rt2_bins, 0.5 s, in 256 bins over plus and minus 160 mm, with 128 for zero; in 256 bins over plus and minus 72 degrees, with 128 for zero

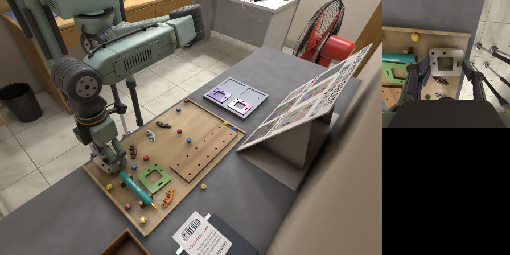R 606 -216 41, 0 0 -100, -99 -15 0, 71. Base. Camera 996 -302 520, -48 50 -72, 70 72 3

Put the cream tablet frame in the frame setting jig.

0 142 212 141 128 128 187 120 128 128 128
